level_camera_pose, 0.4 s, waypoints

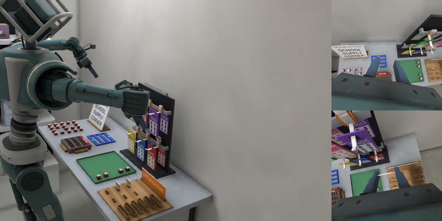R -71 565 1362, 38 88 28, 58 0 -82, 43. L -370 451 1793, 54 82 19, 34 0 -94, 40. Base. Camera 866, 2 34 94, 100 -7 0
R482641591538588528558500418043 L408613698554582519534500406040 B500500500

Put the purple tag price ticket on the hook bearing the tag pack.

R494615614538589527558500418039
